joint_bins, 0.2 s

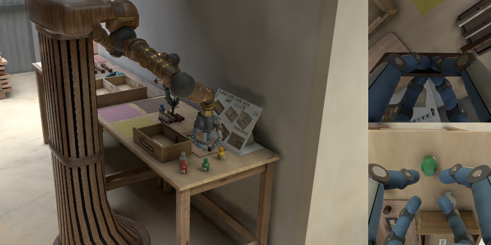R joints 86 77 -124 119 60 -69 -92, 449 -438 998, 0 0 -100, -71 71 0, 50, tips 0 -35 179, 35 0 179, 0 35 179, -35 0 179. L joints 45 58 -100 107 57 -91 -16, 589 120 1034, 0 0 -100, -16 99 0, 6, tips 0 13 177, 12 1 177, -1 -13 178, -13 -1 178. Torso joints 598. Base. Camera -843 -2199 2045, 50 77 -39, 84 -54 1

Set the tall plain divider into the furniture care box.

128 128 128 128 128 128 128 66 128 128 128 128 128 128 128 128 128 128 128 128 120 129 121 137 127 129 123 0 128 128 128 128 128 128 129 128 128 128 128 128 128 128 128 128
